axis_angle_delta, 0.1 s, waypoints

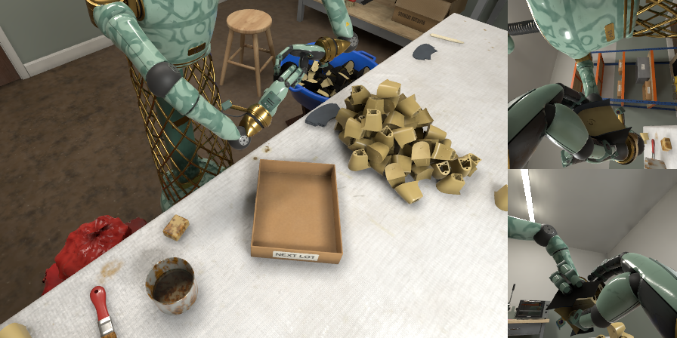R 388 86 225, -36 92 -11, 48 29 83, 49, tips 13 9 104, 17 70 105, 4 70 105. L 377 91 221, 18 -86 -48, 68 46 -57, 38, tips 13 -9 104, 18 -60 105, 3 -58 105. Camera 852 -473 716, -47 45 -76, 69 72 0

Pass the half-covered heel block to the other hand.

right position: 0.0 0.0 0.0; rotation: -0.77 -0.27 -0.58 0.1; gripper: 4.2; thumb: 0.0 0.0 0.1; index: 0.0 -0.5 0.0; middle: 0.0 -0.5 0.0
left position: 0.0 0.0 0.0; rotation: 0.59 0.69 0.43 0.4; gripper: 2.4; thumb: 0.0 -0.8 -0.1; index: 0.0 0.5 -0.1; middle: 0.0 0.2 -0.1
